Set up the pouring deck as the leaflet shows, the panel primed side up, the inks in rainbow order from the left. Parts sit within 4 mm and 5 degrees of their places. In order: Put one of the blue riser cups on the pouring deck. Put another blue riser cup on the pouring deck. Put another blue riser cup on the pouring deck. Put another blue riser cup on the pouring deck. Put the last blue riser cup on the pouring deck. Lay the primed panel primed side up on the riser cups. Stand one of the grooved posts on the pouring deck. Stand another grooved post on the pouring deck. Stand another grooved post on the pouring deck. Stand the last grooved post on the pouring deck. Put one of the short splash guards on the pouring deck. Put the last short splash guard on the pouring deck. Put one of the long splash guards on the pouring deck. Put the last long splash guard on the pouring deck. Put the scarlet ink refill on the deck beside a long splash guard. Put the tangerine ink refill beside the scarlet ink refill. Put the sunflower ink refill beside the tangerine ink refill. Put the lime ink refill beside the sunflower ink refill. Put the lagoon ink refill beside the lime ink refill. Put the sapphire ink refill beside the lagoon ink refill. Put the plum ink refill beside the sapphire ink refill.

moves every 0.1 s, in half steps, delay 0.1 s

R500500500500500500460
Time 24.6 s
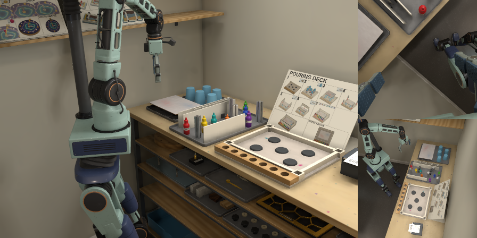C522 R470631700500600499511499401138e440527625

R516500498500500500460
R544500495500500497460
R574500493500500497460
R593500491500500497460
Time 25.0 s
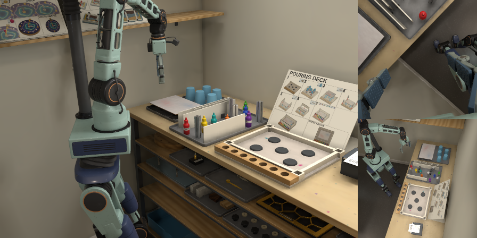C522 R477631699501600500511499401111e441527625

R605500490500500497466
R608500488501500494500
R608500488501500494500
R606500489501500494500
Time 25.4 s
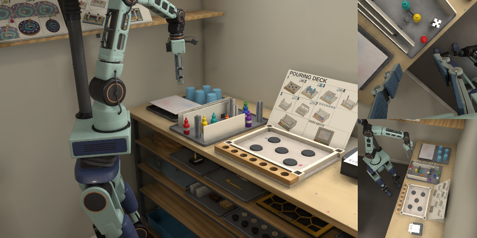C522 R499631697503600500511500401070e449529629

R606500489501500494500
R608500488501500492500
R608500488501500492500
R605500490501500492500
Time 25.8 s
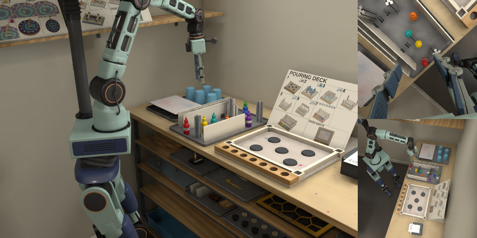C522 R523631694507600500511499401070e459533633

R605500490502500493500
R609500490502500493500
R609502490502500493500
R609506490500500493500
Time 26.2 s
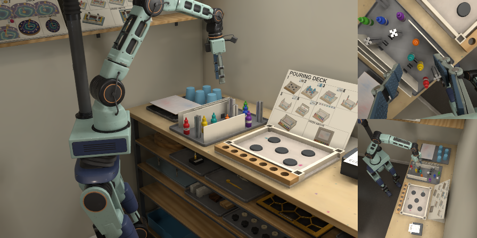C522 R546631692511599501511500401070e471540636

R602514490500500493500
R603526489502500493500
R596542489502500493500
R586558492
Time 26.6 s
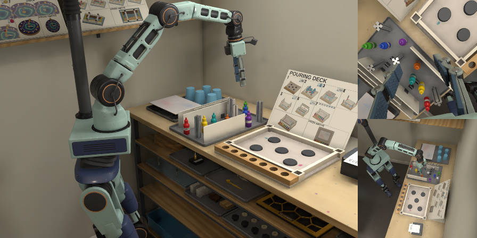C522 R569635689514599502511500401070e485551640

R568576495501500494500
R550592498
R529588499
R513570501
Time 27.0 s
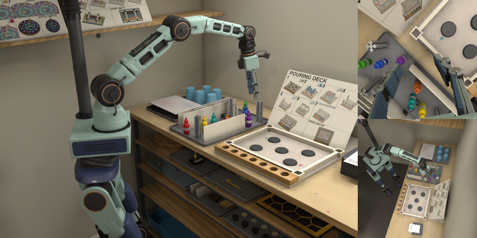C522 R582652688516599502511500401070e496565643

R503542500
R500518500
hold
hold
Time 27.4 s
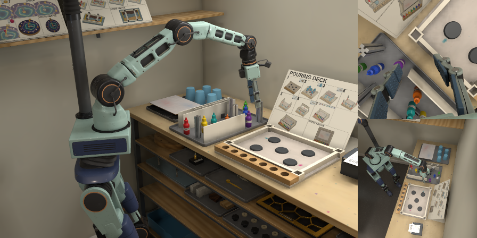C522 R583660688517599502511500401070e498569644

B500500501
B503501509
B509503522
B514504536
B519506549
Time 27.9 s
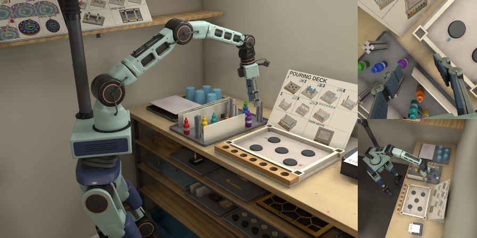C522 R582659693517599503514500401070e498569646

B523507559
B525508566
B527509571
B528510574
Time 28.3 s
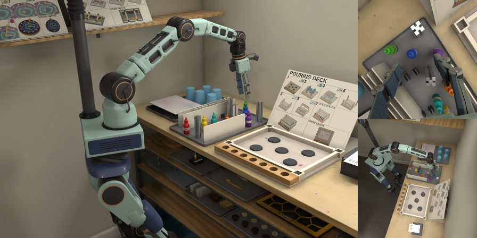C522 R574660724516599505531500405070e499569663

B527510572
B525509565
R499498498 B522507557
B518506548
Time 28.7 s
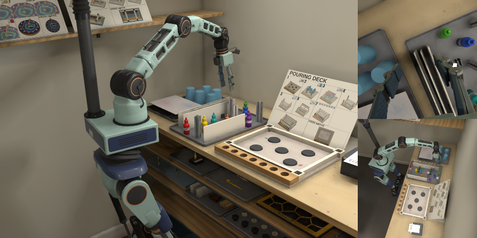C522 R556660760515599508551500414070e496569685

B513504536
B507502520
hold
hold
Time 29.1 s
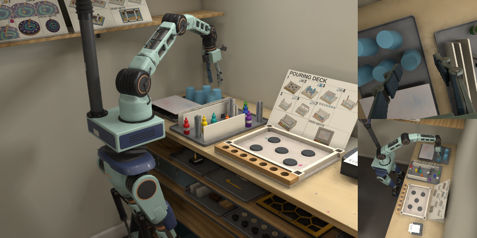C522 R544660777514599510560500420070e493569695

hold
hold
R488502514
R477510527
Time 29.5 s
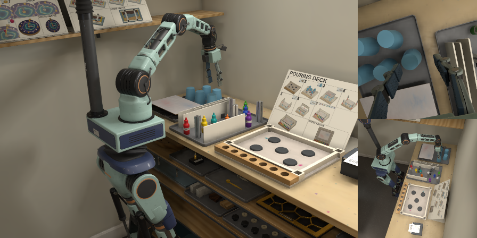C522 R544660777514599510560500420070e493569695

R477536527
R486560518
R496556508
R497542502
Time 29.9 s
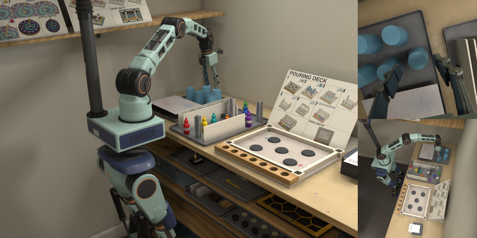C522 R540667781514599510560500420070e492574699

R497522500
hold
R500500500
hold
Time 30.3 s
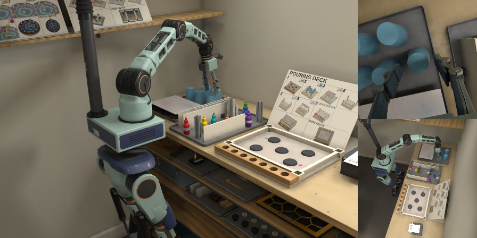C522 R539673782514599510560500420070e492576700

R500502500
R500520500
R500538500
R500546500
R500540500
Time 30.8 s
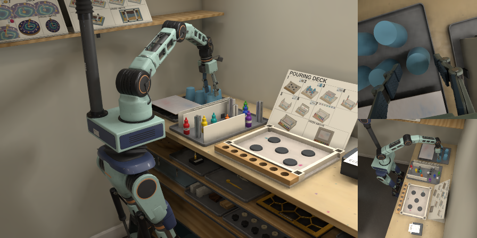C522 R540677782513599510560500420070e492578701

R500524500
hold
hold
hold
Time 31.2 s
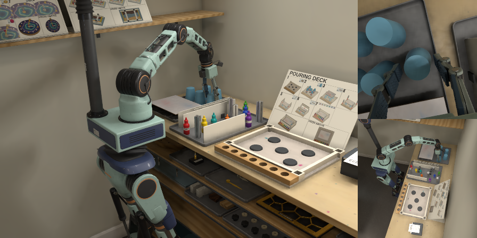C522 R539682782514599510560500420070e493580702

R500500500502500499478
hold
hold
hold
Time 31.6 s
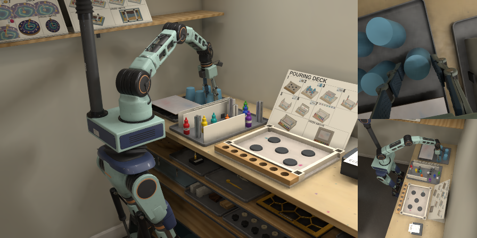C522 R539682782514598511560500420054e493580702

hold
hold
R500496500
R500472500
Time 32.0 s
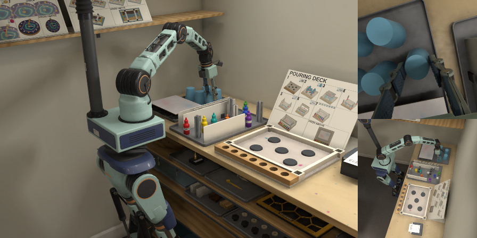C522 R539682782514598511560500420050e493579702

R502442499
R506416491
R510404480
R520408460498502501500
